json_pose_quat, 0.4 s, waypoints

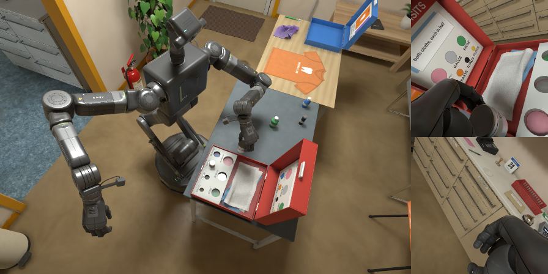R 273 -655 1062, 1 0 -100, 74 -67 0, 24, tips 15 27 124, 21 67 125, 4 66 125, -12 67 122, -28 69 109. L 434 23 928, -1 0 -100, -93 36 1, 41, tips 15 -11 124, 24 -68 126, 6 -66 125, -10 -43 56, -22 -42 51. Base. Camera 632 -566 1949, -32 41 -85, 76 65 3
{"right": {"position": [0.273, -0.655, 1.062], "rotation": [0.000, -0.914, -0.405, -0.004], "gripper": 0.024, "thumb": [0.015, 0.027, 0.124], "index": [0.021, 0.067, 0.125], "middle": [0.004, 0.066, 0.125], "ring": [-0.012, 0.067, 0.122], "little": [-0.028, 0.069, 0.109]}, "left": {"position": [0.434, 0.023, 0.928], "rotation": [0.003, 0.565, -0.825, -0.002], "gripper": 0.041, "thumb": [0.015, -0.011, 0.124], "index": [0.024, -0.068, 0.126], "middle": [0.006, -0.066, 0.125], "ring": [-0.010, -0.043, 0.056], "little": [-0.022, -0.042, 0.051]}, "base": [0.000, 0.000, 0.000]}

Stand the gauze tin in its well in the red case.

{"right": {"position": [0.273, -0.656, 1.061], "middle": [0.004, 0.067, 0.125], "ring": [-0.013, 0.067, 0.122], "little": [-0.027, 0.069, 0.110]}, "left": {"position": [0.429, -0.123, 0.864], "rotation": [0.002, 0.484, -0.875, -0.002], "gripper": 0.027, "thumb": [0.016, -0.031, 0.122], "index": [0.022, -0.057, 0.122], "middle": [0.005, -0.057, 0.122], "little": [-0.021, -0.041, 0.051]}}
